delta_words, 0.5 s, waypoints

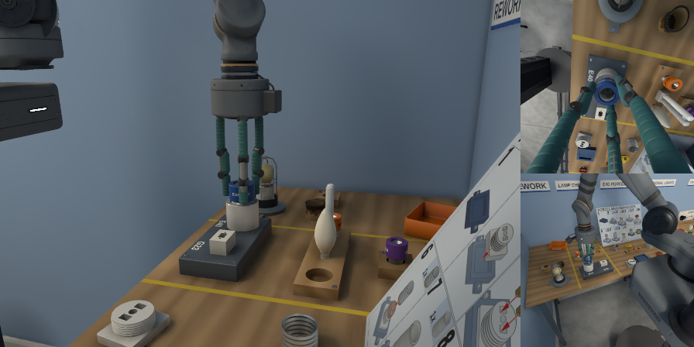R -38 226 713, -1 100 0, 79 1 61, 46. Camera 326, 0 26 96, 100 2 0

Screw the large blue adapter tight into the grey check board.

R down 2 tipnear 1 cw 58 close 4
